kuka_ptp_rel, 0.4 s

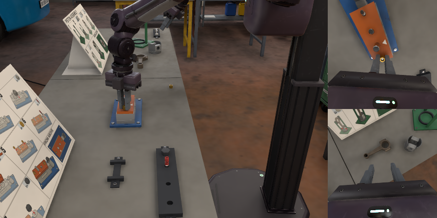R joints 76 86 -78 128 -71 -31 -33, 464 -369 200, 51 -19 -84, -34 -94 0, 45. L joints 101 33 -131 76 -57 17 -155, 563 266 75, 0 0 -100, -94 34 0, 12. Torso joints 781. Base. Camera 369 1248 576, 5 -89 -46, -100 -6 0

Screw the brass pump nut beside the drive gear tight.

L: PTP_REL {A1 -0.02, A2 0.02, A3 0.04, A4 0.00, A5 -0.02, A6 -0.02, A7 0.15}
L: GRIP(27.3)
